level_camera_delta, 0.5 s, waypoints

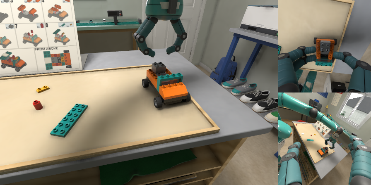R 257 -168 71, -82 23 53, 40 -43 81, 126, tips 0 -75 146, 12 74 147, -12 74 147. L 57 130 364, -2 100 -2, 95 2 30, 39, tips 0 29 130, 12 -27 130, -12 -27 131. Base. Head 5 35. Camera 239, 0 58 81, 100 0 0

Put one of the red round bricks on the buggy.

R500500500 L500491500500500500499t500500500i500500500m500500500 B500500500
